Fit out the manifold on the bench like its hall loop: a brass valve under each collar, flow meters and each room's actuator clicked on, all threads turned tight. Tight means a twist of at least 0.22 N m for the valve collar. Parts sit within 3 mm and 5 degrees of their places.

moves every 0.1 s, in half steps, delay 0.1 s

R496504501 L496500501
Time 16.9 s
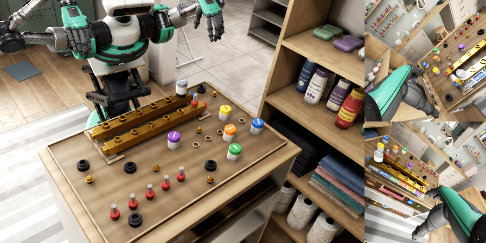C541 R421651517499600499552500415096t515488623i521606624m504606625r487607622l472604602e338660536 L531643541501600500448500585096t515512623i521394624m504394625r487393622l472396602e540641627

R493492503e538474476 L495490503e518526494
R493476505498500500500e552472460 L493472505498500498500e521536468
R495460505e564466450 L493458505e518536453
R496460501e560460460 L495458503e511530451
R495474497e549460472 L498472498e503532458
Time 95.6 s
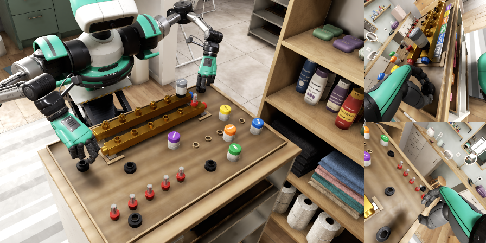C541 R444675406500600500585500447028t515525624i524568625m506568626r490540566l479539559e354667448 L535707542500600500521500598033t515478624i524430625m506430625r491460559l479460553e513668643

L486412489500480500500
L474404478500472502500
L463404465500470502500t502483496r500499499l500499499
L451414453502470500500
L441428442502470500500
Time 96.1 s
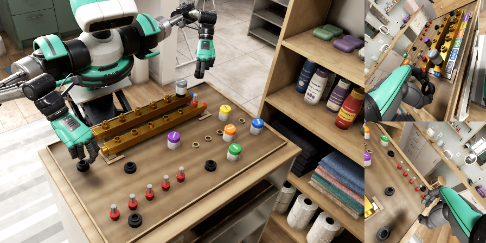C541 R444675406500600500585500447028t515525624i524568625m506568626r490540566l479539559e354667449 L529685536500600499501501600033t515478624i524430625m506430625r490458557l478459551e518668639

L430444434500470500500r500499499
L425458429500470502500
L422470424500470502500e591488352
L421482421500468502500e573478334
L417496419500468500500e553466333
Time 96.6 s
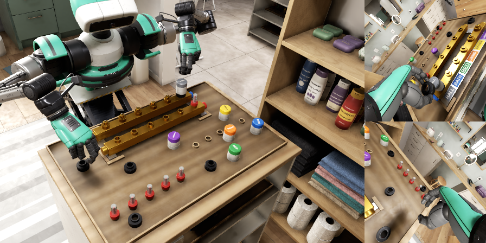C541 R444675406500600500585500447028t515525624i524568625m506568626r490540566l479539559e354667449 L511672519500600500475500597033t515478624i524430625m506430625r490457556l478458550e538667613

L415508418500470500500
L417520421500470500500
L420536425498470500500e489452361
L430550436498472500500e479454389
L446560449498474500500e477458419
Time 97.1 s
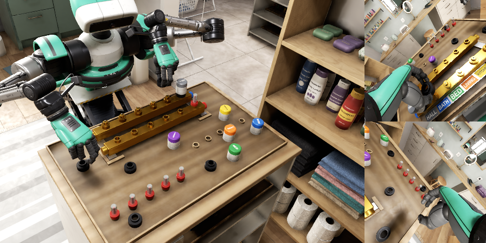C541 R444676406500600500585500447028t515525624i524568625m506568626r490540566l479539559e354667449 L491676500501600500450500587033t515478624i524430625m506430625r490457556l478458550e544658574

L464562466500480502500e480470449
L483556484500486502500e489486475
L495544495500492502500
L498534500
L500524500
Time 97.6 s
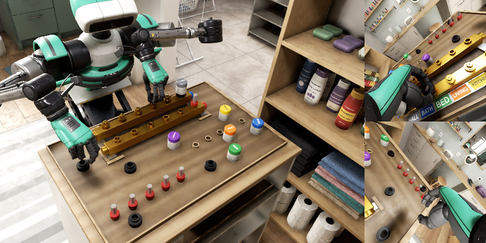C541 R444676406500600500585500447028t515525624i524568625m506568626r490540566l479539559e354667448 L484689494500600500439500579033t515478624i524430625m506430625r490457556l478458550e540653561

hold
L500504502
hold
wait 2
L502506500
L502508498
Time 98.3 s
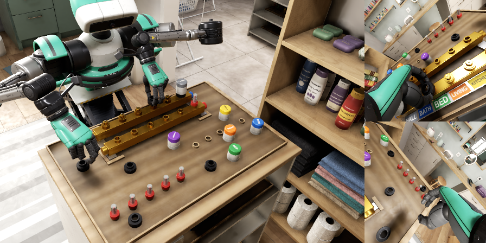C541 R444675406500600500585500447028t515525624i524568625m506568626r490540566l479539559e354667448 L484691494500600500439500579033t515478624i524430625m506430625r490457556l478458550e541654561

L502512498
L500512500
L500516500
L500518500
hold
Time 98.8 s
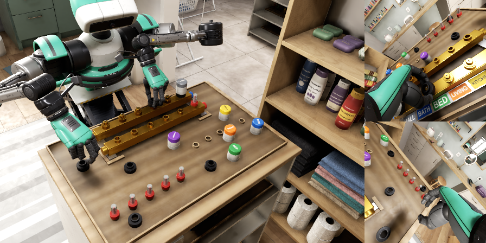C541 R444675406500600500585500447028t515525624i524568625m506568626r490540566l479539559e354667448 L485694494500600500439500579033t515478624i524430625m506430625r490457556l478458550e541656561

hold
hold
L498504502500528500500
L497504503500558500500
L499504506500582500500e521530582
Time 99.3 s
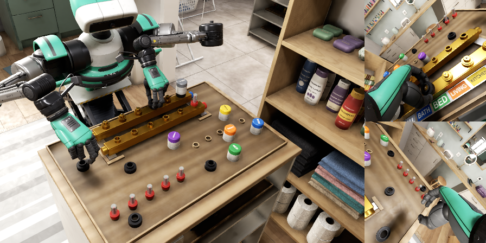C541 R444676406500600500585500447028t515525624i524568625m506568626r490540566l479539559e354667448 L485695494500600500449500586032t515477624i524430625m506430625r490457556l478458550e542657563

L499504504500594500500
L499504504500602500500
L499504504500604502500
L502504502500604502500
L502502502498604502500e501524504
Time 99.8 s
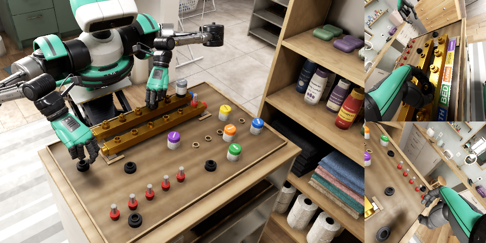C541 R444676406500600500585500447028t515525624i524568625m506568626r490540566l479539559e354667449 L485695494500600501528499596032t515476624i524429626m506429625r490457556l478458550e545666580

L502502502498604500500
L502502500500602500500
L502502500502594502500
L502502500500578502500t501489497i498509498m500506498e494510443
L502502502500548500500t500496499i499503499m500502499
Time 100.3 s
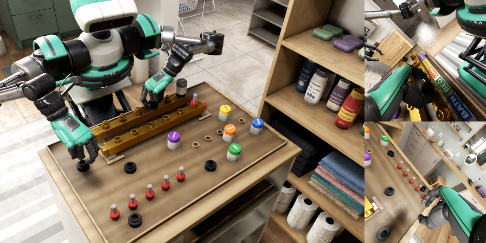C541 R444675406500600500585500447028t515525624i524568625m506568626r490540566l479539559e354667449 L485695494500600500590500543032t516477624i524429626m506429625r490457556l478458550e545673574

L502502502500520500500t500501500i500499500m500499500
Lt499501500i500499500m500499500
Lt499502500i500499500m500498500
Lt500503500i500498500m500498500
Lt500506500i500494500m500495500r500501502l500501501
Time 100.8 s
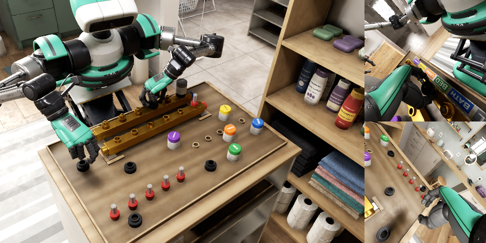C541 R444675406500600500585500447028t515525624i524568625m506568626r490540566l479539559e354667449 L485695494499600500595501530037t515478624i524426626m506426625r490457556l478458550e545674570

Lm500494500r500503503l501503503
Li500497500m500497500r500502506l500501504
L498502500500498500500r500501504l500501503
L498502500500472498500i500501500r500500503l500500505
L498502502500440498500r500500502
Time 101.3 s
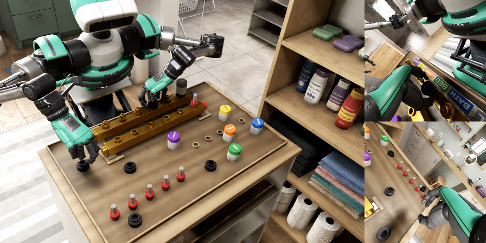C541 R444675406500600500585500447028t515525624i524568625m506568626r490540566l479539559e354667449 L485695494499600500595501531048t515484624i524421626m506421625r490460561l478460555e545674570

L499502504500410498500r500500502l501500504
L497502503500392500500r500500502e502466558
L498502502500384500500r500500502
L496502501500382502500r500500502
L496504501500380502500r500500502
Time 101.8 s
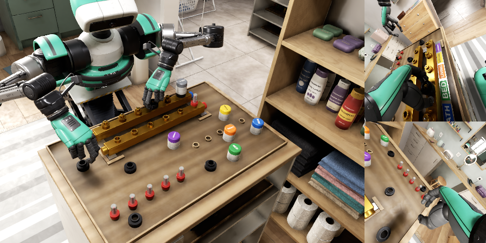C541 R444675406500600500585500447028t515525624i524568625m506568626r490540566l479539559e354666449 L485695494501600501540499591047t515484624i524422626m506422625r490460565l479461559e546668581

L496502499500380500500e491450437
L498502498500380500500
L499502496500380498500e471438387
L497502497500380498500e455418386
L497500497502380498500e431384403
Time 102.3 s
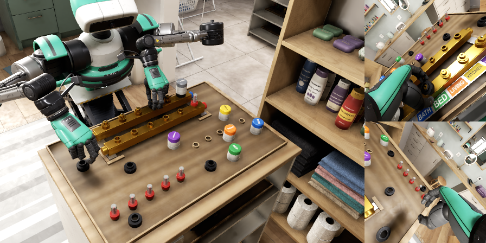C541 R444675406500600500585500447028t515525624i524568625m506568626r490540566l479539559e354667448 L484695494499600500443500582047t515484624i524422626m506422625r490460566l479461559e543658566

L496500499502380498500e411362428
L498502500504380499500e397364447
L500498498502380498500e390380462
L500500498500382500500t500498500i500503500m500502500e401416466
L500500498500392500500t500493500i500509500m500508500e431458467
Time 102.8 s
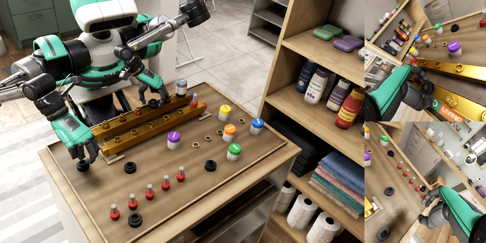C541 R444675406500600500585500447028t515525624i524568625m506568626r490540566l479539559e354667448 L484695494500600500400500493047t515484624i524422626m506422625r490460566l479461559e521628549

L500500498500410500500t500489500i500512500m500512500
L502502500502444500500t500499500i499502499m500502500
Lt500498500i498502499m500500499r500500499l500500499
L496504501500522502500t501492498i498504498m500503498r500500497l500500497
L496502501500558500500t501486497i499508499m500506498
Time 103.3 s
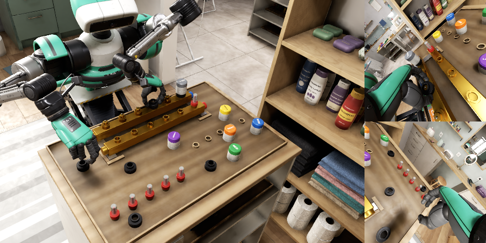C541 R444676406500600500585500447028t515525624i524568625m506568626r490540566l479539559e354667449 L485695493500600500417500444036t515478624i524427625m506426625r490460566l479460559e511624543

L497502503500588500500t500490498i499508498m500505498r500500497e522492540
L497502503500604500500t500490498i499509498m500506498r500500497l501499498
L498502502498612500500r500500497l501499498e549502568
L500502502498614500500r500500497l501499498
L499502504498614500500r500500497l500500498e565526588
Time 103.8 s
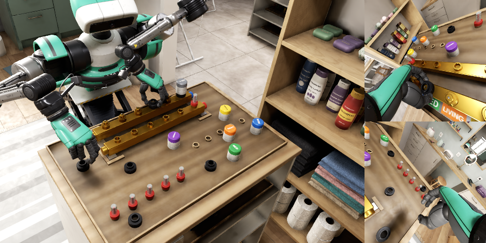C541 R444675406500600500585500447028t515525624i524568625m506568626r490540566l479539559e354667448 L484695493500600500402500519033t516476624i523428625m506427625r490460561l479460555e519624552

L499502504500612500500t500486497i499511498m500509498l500500498
L500502502500612500500e568554601
L500502502498614500500r500499498l500499498
L499502504498614500500
L501502504498612502500e539578584
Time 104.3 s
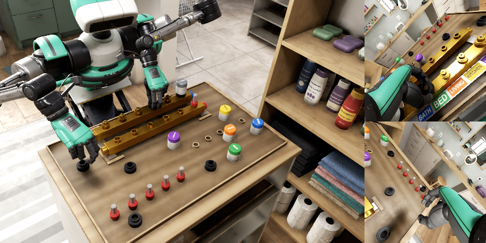C541 R444675406500600500585500447028t515525624i524568625m506568626r490540566l479539559e354667449 L484695494500600501461499592033t515476624i523429625m506428625r491460557l479459552e535635574

L502502502500610502500m500508498r499499499
L502502502498608502500
L502502500498608502500
L502502500500606502500r500498499e511534486
L502502498500608500500
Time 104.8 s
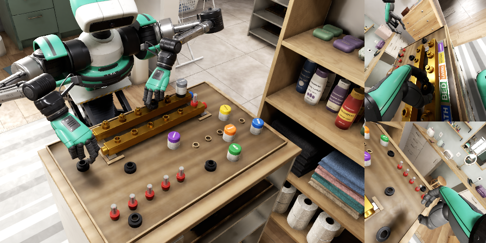C541 R444675406500600500585500447028t515525624i524568625m506568626r490540566l479539559e354667449 L485695494500600501551499586033t515476624i523429625m506428625r490459556l478458551e543652586

L502502498498610500500
L502502498498612502500e501522420
L502502498500614500500
L500502498500614500500e485506399
L500502498500614500500
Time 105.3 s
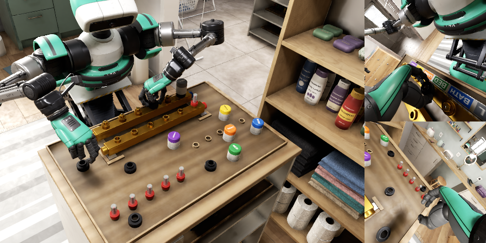C541 R444675406500600500585500447028t515525624i524568625m506568626r490540566l479539559e354666449 L485695494500600500600500508033t516477624i524429625m506428625r490457556l479458551e544658571

L500502498500612500500e469498399
L500502498500612498500
L498502498500604498500
L498502498500592498500t500486497i499508499m500506498e462492430
L498502498500562498500t500494499i500504500m500503500
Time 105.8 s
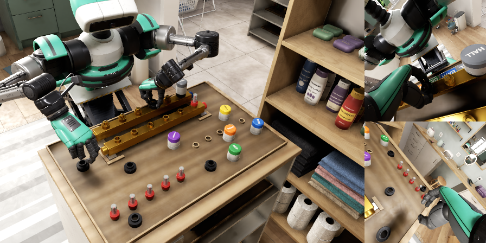C541 R444675406500600500585500447028t515525624i524568625m506568626r490540566l479539559e354667449 L485695494499600499567500425033t516477624i524429625m506429625r490457556l479458551e536660548

L498502498501530496500t499500500i500499500m500499500
L500502500t499501500m500499500
L500502500t499502500i500499500m500498500
Lt499502500i500498500m500498500
Lt499504500i500496500m500496500
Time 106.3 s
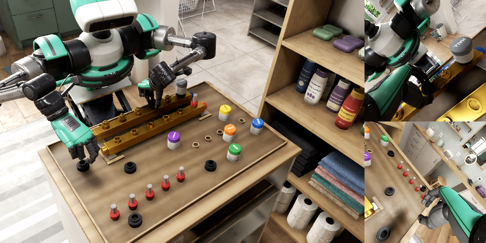C541 R444675406500600500585500447028t515525624i524568625m506568626r490540566l479539559e354667449 L485695493500600500550500414037t516479624i524427626m506427626r490457556l479458551e533659542

Lt499505500i500495500m500496500r500502504l500501502
Li500497500r500501504l500502505
Lr500502507l500501504
L500502500500482500500
L502502502500452500500r500500504l500500502
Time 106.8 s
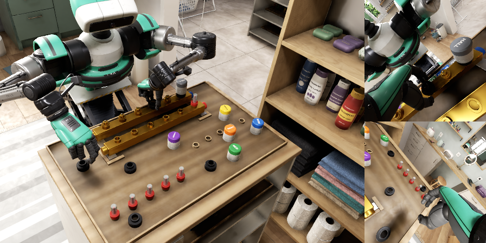C541 R444675406500600500585500447028t515525624i524568625m506568626r490540566l479539559e354667449 L485695493500600500551500414047t515484624i524422626m506422626r490459562l478460555e533659542

L503502503500422500500r500500502e531498556
L503502505500402500500r500500502l500500502
L501500504500392502500r500500502e536492590
L499500504500390502500l501500502
L500500502500388500500r500500501e525484604
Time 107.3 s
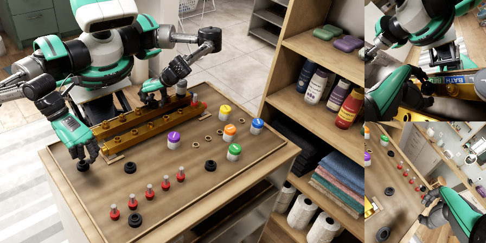C541 R444675406500600500585500447028t515525624i524568625m506568626r490540566l479539559e354667449 L486695494500600500596500471047t515484624i524422626m506422626r490459565l478460558e540660556

L498502502500388500500
L498502502498388500500l500501501
L497502503498388502500e501480590
L497502503498390502500
L498500502500392502500e488462555
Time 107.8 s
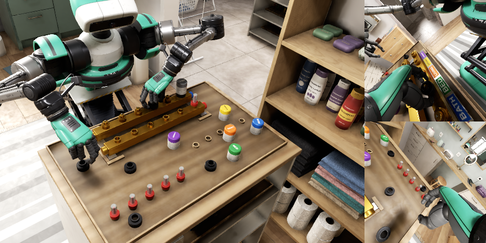C541 R444675406500600500585500447028t515525624i524568625m506568626r490540566l479539559e354666449 L485695494501600501578499562047t515484624i524422626m506422626r490460566l479461560e544657579

L496504501500392500500
L496502499500392500500
L496500499500392500500
L498502500500390500500e473426455
L498502500500388500500
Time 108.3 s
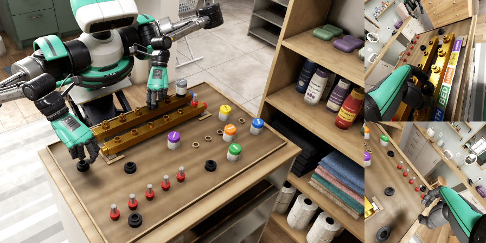C541 R444675406500600500585500447028t515525624i524568625m506568626r490540566l479539559e354667448 L485695494500600501497499600047t515484624i524422626m506422626r490460566l478461560e541646585

L498502498500388500500e447412415
L497504497502388498500
L498502498502386498500
L498502498502386498500e427446404
L498502498502386500500
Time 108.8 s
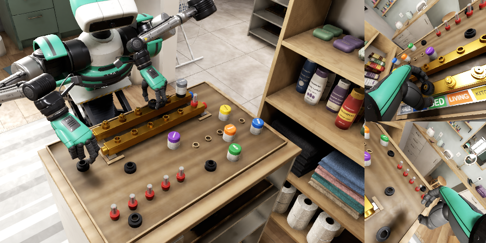C541 R444676406500600500585500447028t515525624i524568625m506568626r490540566l479539559e354666449 L485695494499600499416500555047t515484624i524422626m506422626r490460566l478461560e528628565

L498502500502388500500e433474422
L498502500502388500500
L498502500502394500500t500495500i500506500m500506500
L500504500502406500500t500489500i500511500m500511500e466500460
L500502498502430500500t500497500i500502500m500501500
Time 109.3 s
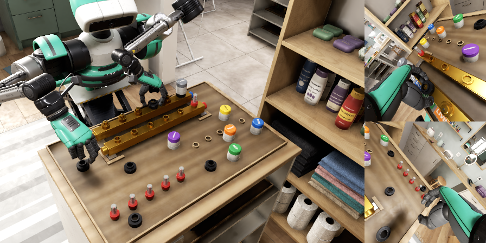C541 R444675406500600500585500447028t515525624i524568625m506568626r490540566l479539559e354666449 L484695493500600499407500464042t515482624i524425626m506425626r490460566l478461560e514623546

L500502500502462500500t500495499i499502499m500502498r500500499l500500499
L498502502500500500500t501491497i499504498m500504497r500500497l501500497
L497502503500540500500t501486496i499507498m500507497
L498502502500574500500t501488497r500500497l501499497
L500502502500596500500t500487497i499510498m500509498r500500497l501499497e531492548
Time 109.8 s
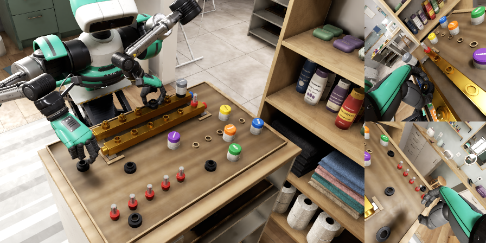C541 R444675406500600500585500447028t515525624i524568625m506568626r490540566l479539559e354667449 L485696493500600500409500458033t516475623i524427625m506427624r490460563l479461557e512623544

L500502502498606500500r500500497
L500500502498610500500m500508499r500500497l500500498
L500502502500612500500r500500497l500500498e562520581
L500502502500612500500
L500502502500612500500t500486497i499508499r500499497l500499498
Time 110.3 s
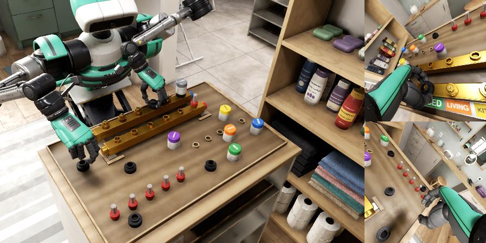C541 R444675406500600500585500447028t515525624i524568625m506568626r490540566l479539559e354667449 L485696494500600500412500548033t516476624i524428625m506428625r491460559l479460553e523625558

L500502502500612500500e566564600
L500502502500612500500
L500502502498612500500r499499499l500499499e544574591
L502502502498610502500
L502502502500608502500
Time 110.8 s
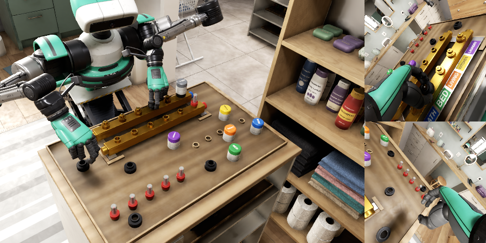C541 R444675406500600500585500447028t515525624i524568625m506568626r490540566l479539559e354667448 L485696494500600501489499599033t515476624i524428625m506428625r490458556l478459551e539641580

L502502500500608500500r500498499
L502502500498610500500
L502502500498612500500
L502502500500614500500
L502502498500614500500
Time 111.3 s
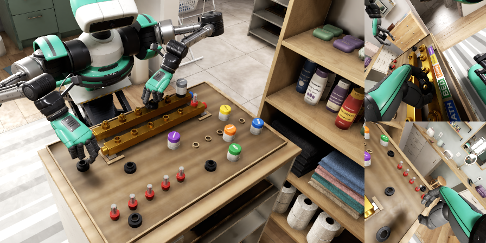C541 R444675406500600500585500447028t515525624i524568625m506568626r490540566l479539559e354667448 L485696494501600500574499568033t515476624i524428625m506428625r490457556l478458551e544655584

L500502498500614500500
L500502498498612500500e488510403
L500502500498612500500
L500502498500612500500e471500398
L500502498500614498500e462490400
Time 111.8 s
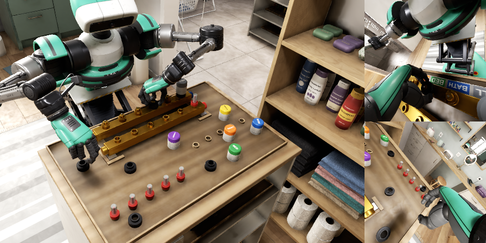C541 R444675406500600500585500447028t515525624i524568625m506568626r490540566l479539559e354667449 L485696494500600499598500478033t516476624i524428625m506428625r490457556l478458551e542661563

L498502498500608498500e458482411
L498502500498596498500
L500502500500574498500t499492498i499505499m500505498
L500502500500542498500t500498500i500501500m500501500
Lt500501500i500499500m500499500
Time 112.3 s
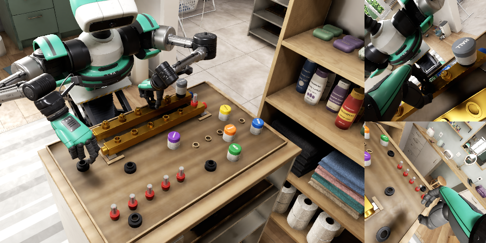C541 R444676406500600500585500447028t515525624i524568625m506568626r490540566l479539559e354666449 L485696493499600500552501415033t516476624i524428625m506428625r490457556l478458551e534660543

Lt500501500i500498500m500498500
Lt499502500i500498500m500497500
Lt500502500i500497500m500497500
Lt499505500i500496500m500496500r500502502l500501502
Lr500501504l500501503
Lt499504500r500502507l501503504
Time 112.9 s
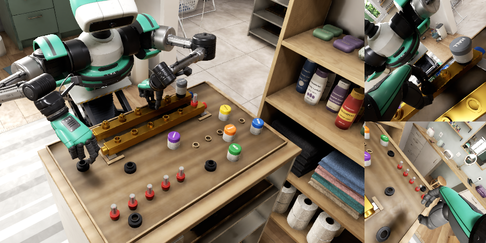C541 R444675406500600500585500447028t515525624i524568625m506568626r490540566l479539559e354666449 L485696493500600500550500414041t516480624i524424626m506424626r490457556l478459551e533660542

L500502500500492500500i499500500l501501505
L500502500500464500500r500500504e513488525
L500502502500434500500r500500502l500500503
L501500504500408500500r500500502
L501500504500396500500l500500502e538494588
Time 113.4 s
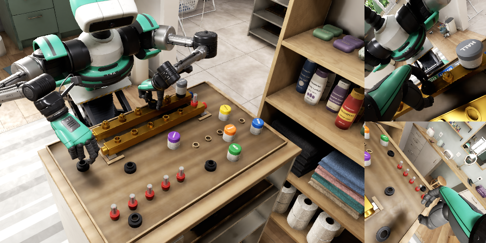C541 R444676406500600500585500447028t515525624i524568625m506568626r490540566l479539559e354667449 L485696493501600500568500427047t515484624i524422626m506422626r490459564l479461558e535659546

L502502502500390502500r500501501
L500502502498388502500r500501501e527488600
L500502502500388500500
L497500503500388500500e511480599
L497502503500388502500
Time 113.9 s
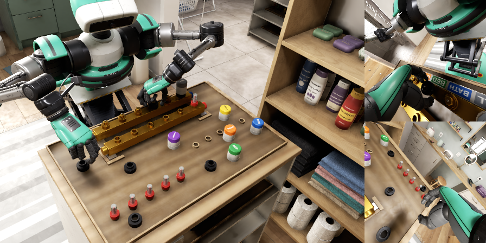C541 R444676406500600500585500447028t515525624i524568625m506568626r490540566l479539559e354667449 L486696494501600501599499511047t515484624i523422626m506422626r490460566l478461559e543658568

L497500503498388502500
L498502502498390500500e490466563
L496502501500392500500
L496502501500394500500
L496502499500394500500
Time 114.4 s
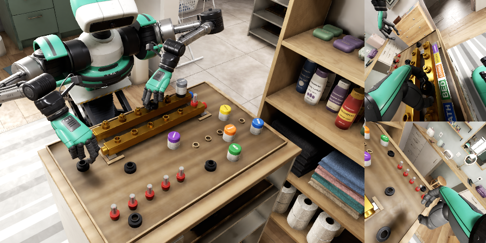C541 R444676406500600500585500447028t515525624i524568625m506568626r490540566l479539559e354667448 L485696494501600501549499587047t515484624i523422626m506422626r490460566l479461559e543652586

L498502500500392500500e473430463
L498502500500388500500
L498502498500386500500
L497504497502386500500e441418403
L498502498502388498500
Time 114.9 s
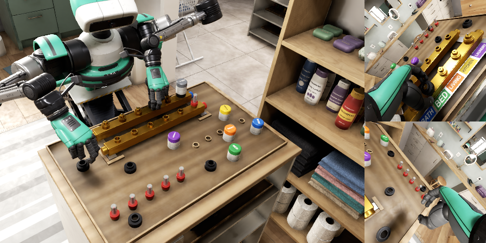C541 R444675406500600500585500447028t515525624i524568625m506568626r490540566l479539559e354666449 L485696494499600500458500591047t515484624i523422626m506422626r490460566l479461559e536637576

L498500498502386498500e425436404
L498502500502386498500
L498502500502386498500e430468417
L498504500504388501500
L498502498502390500500t500498500i500503500m500503500
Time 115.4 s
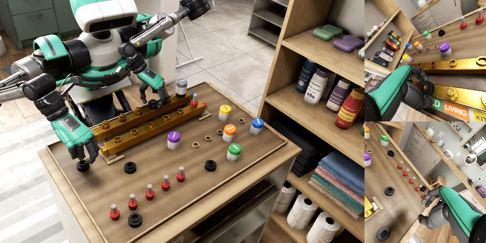C541 R444675406500600500585500447028t515525624i524568625m506568626r490540566l479539559e354667449 L485696494500600499401500517047t515484624i523422626m506422626r490460566l479461559e519623554

L500504500502402500500t500492500i500509500m500509500e463500455
L500502500502418500500t500488500i500512500m500512500
L500502500502450500500t500496499i500501499m500501499
L498502500500484500500t501495499i499502499m500502498r500499498l500500498
L496502501500526500500t502488497i499505498m500505497r500500497l501500497
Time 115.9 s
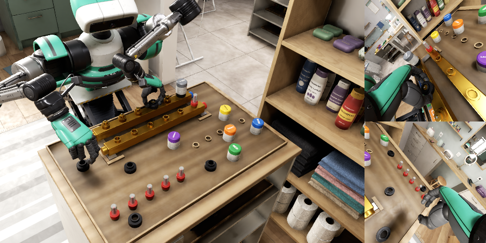C541 R444676406500600500585500447028t515525624i524568625m506568626r490540566l479539559e354667448 L485696493500600500417500444034t515477624i524428626m506427626r490460566l479461559e511624543

L498500502500560500500m500507498
L498500502500588500500t501487497i499510498m500510497r500500497l501499498e526490542
L500500502498604500500t500487497i499511498r500500497l500500498
L500502502498610500500l500500498
L498502502500612500500i499509498m500509498r500500497l500500498e561512579
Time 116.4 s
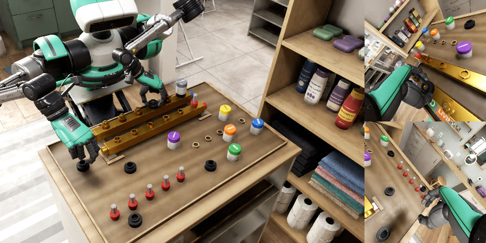C541 R444675406500600500585500447028t515525624i524568625m506568626r490540566l479539559e354667448 L485696494500600500400500493032t516475624i524428625m506427625r490460561l479460556e516623549

L498502502500612500500t500486497l500499498
L500500502500612500500
L500502502498612500500r500499498l500499498e568558601
L500502502498612500500
L499502504498612500500
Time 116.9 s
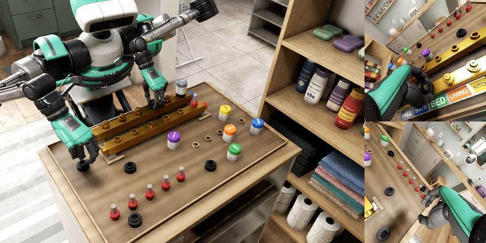C541 R444675406500600500585500447028t515525624i524568625m506568626r490540566l479539559e354667449 L485696494500600501438499578032t515476624i524429625m506428625r490459558l479459553e532632569

L502502502500610500500r499499499l500499499e538572582
L502502502500608500500
L500500500500604500500
L502500500500606502500r500499499e520560504
L502502500498610502500
